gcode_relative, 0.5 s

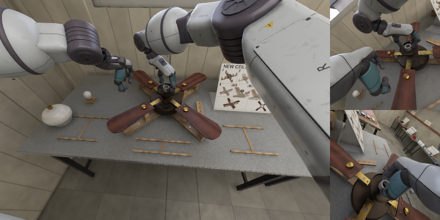R 776 99 195, -1 1 -100, -50 -87 0, 27, tips 21 35 153, 33 81 154, 9 83 154. L 640 262 275, 0 0 -100, -100 3 0, 16, tips 24 -32 133, 26 -83 135, 9 -54 93. Base. Camera 217 13 617, 66 11 -75, 16 -99 0

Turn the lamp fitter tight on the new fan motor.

T1 G91 G1 X0.1 Y-0.3 Z0.1 A0.0 B0.0 C0.0 S43.4
T1 M100 (thumb) -1.7 -33.2 7.2
T1 M100 (index) 1.6 21.8 3.0
T1 M100 (middle) -0.1 21.3 3.5
T2 G91 G1 X0.0 Y0.0 Z0.0 A0.0 B0.0 C0.0 S15.9
